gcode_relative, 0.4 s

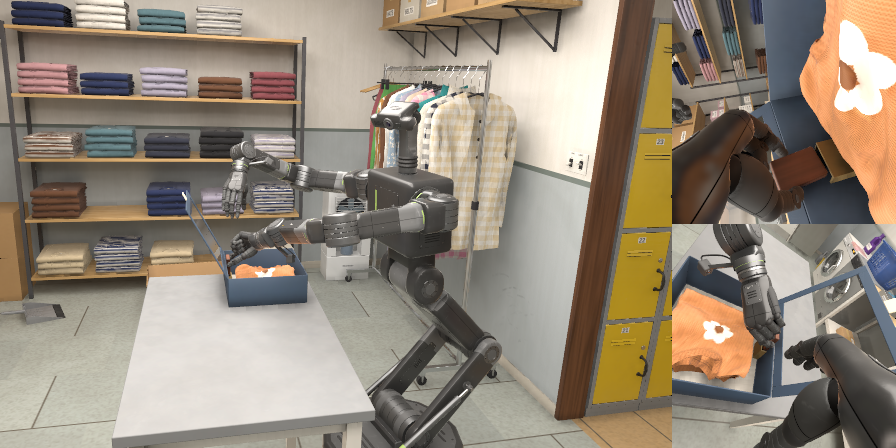R 480 -355 232, 0 1 -100, 50 87 0, 96, tips 15 -12 123, 21 105 124, 4 106 126, -13 106 121, -28 104 103. L 557 -193 105, 80 -17 -58, 18 98 -3, 23, tips 15 -20 124, 15 -71 125, 6 -44 65, -10 -42 58, -22 -41 52. Base. Camera 998 1548 713, -41 -87 -26, -91 42 4

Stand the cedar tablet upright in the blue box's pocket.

T2 G91 G1 X0.3 Y2.8 Z-2.5 A0.5 B0.0 C0.0 S7.7
T2 M100 (ring) 0.2 0.2 1.2
